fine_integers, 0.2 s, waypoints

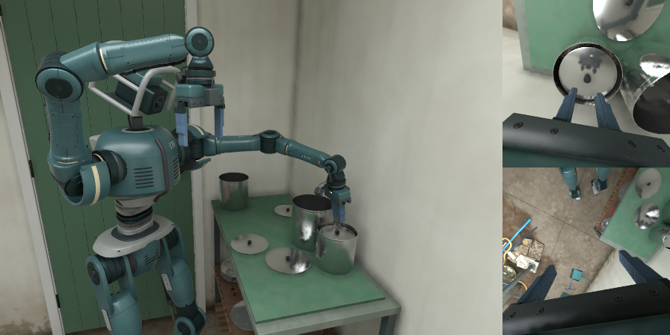R 407 -89 1385, 0 0 -100, 0 100 0, 110. L 587 447 1020, 13 13 -98, -78 63 -2, 32. Base. Camera 917 -617 1536, -54 78 -30, 82 57 2
40662,-8910,138500,0,-31409,6,11000,58709,44729,101976,-12796,26786,936,3249,0,0,0

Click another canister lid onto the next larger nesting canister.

40674,-8913,138502,0,-31410,5,11000,58712,44728,103776,-12803,26796,963,3249,-1,1,0
